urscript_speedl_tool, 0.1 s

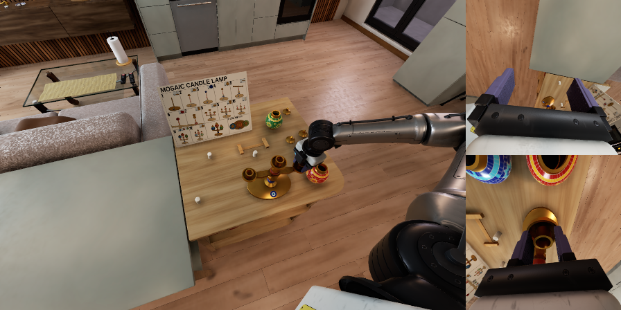R 270 594 341, 0 100 0, 45 0 -89, 38. L -405 312 -81, 0 100 0, -35 0 94, 94. Base. Camera 756, 0 84 54, 100 0 0

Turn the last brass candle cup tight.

speedl(in_tool([0.004, 0.004, 0.000, -0.01, 0.00, -2.08]), a=5) # right
rq_move(152) # right
speedl(in_tool([0.000, 0.000, 0.000, 0.00, 0.00, 0.00]), a=5) # left
rq_move(0) # left
set_base([0.000, 0.000, 0.00])
